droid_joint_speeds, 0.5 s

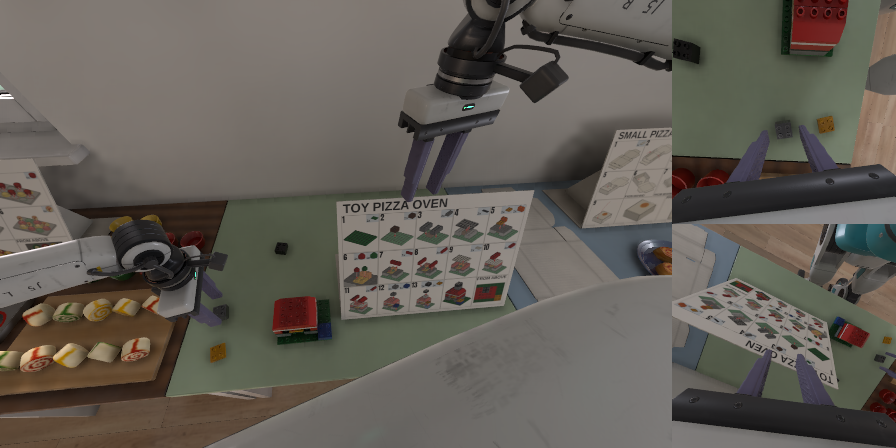R joints 123 62 -104 116 -69 97 -128, 381 -277 312, -1 1 -100, -3 100 1, 44. L joints 85 41 -109 106 -100 70 -26, 419 179 48, 0 0 -100, -100 6 0, 55. Torso joints 357. Base. Head -20 50. Camera 142 -27 582, 60 -22 -77, -34 -94 0

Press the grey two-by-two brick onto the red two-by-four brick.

[-0.02, 0.03, 0.00, -0.17, -0.04, 0.07, -0.13, 0.65, 0.00, 0.00, 0.00, 0.00, 0.00, 0.00, 0.00, 0.57, 0.000, 0.000, 0.000, 0.000, 0.00, 0.00]
